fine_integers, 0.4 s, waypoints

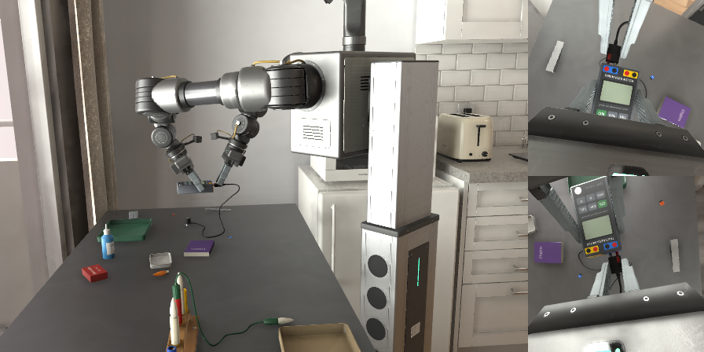R 517 123 156, 24 39 -89, 85 -53 0, 21. L 541 193 149, -28 -44 -85, -85 53 1, 65. Base. Camera -811 1160 523, 71 -67 -21, -69 -73 -2
51695,12347,15615,-24906,-13794,-5984,2068,54101,19303,14914,12762,-23018,3556,6464,0,0,0

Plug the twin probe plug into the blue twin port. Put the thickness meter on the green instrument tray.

52398,13521,15567,-24698,-13727,-6336,3,53998,19164,14980,12685,-23016,3560,5416,-3,1,3
